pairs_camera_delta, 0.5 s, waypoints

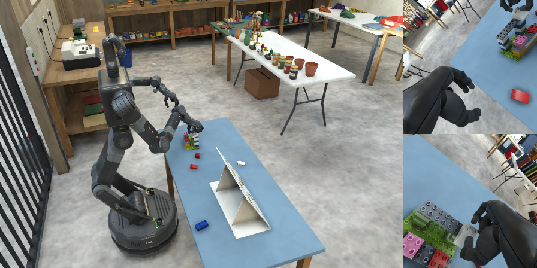R -41 -2 2066, 3 84 54, 98 -12 14, 16, tips 16 27 103, 17 71 107, 6 44 63, -10 43 56, -23 41 51. L -226 -209 2270, 3 83 56, -99 -5 12, 41, tips 15 -19 124, 24 -74 125, 6 -75 125, -10 -40 66, -21 -39 60. Base. Camera 1260, -3 -83 -56

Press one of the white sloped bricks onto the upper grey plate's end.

R: position x=+0 y=-8 z=-6 grip=+5 thumb thumb_x=+1 thumb_y=-5 thumb_z=+3 index index_x=+0 index_y=+1 index_z=+0 middle middle_x=+0 middle_y=-1 middle_z=+10 ring ring_x=+0 ring_y=-2 ring_z=+8 little little_x=+2 little_y=-3 little_z=+6 | L: position x=+0 y=+0 z=+0 grip=+1 thumb thumb_x=+0 thumb_y=+0 thumb_z=+0 index index_x=+0 index_y=-1 index_z=+0 middle middle_x=+0 middle_y=+0 middle_z=+0 ring ring_x=+0 ring_y=+0 ring_z=-1 little little_x=+1 little_y=+0 little_z=+0 | base forward=+0 left=+0 turn_left=+0.0
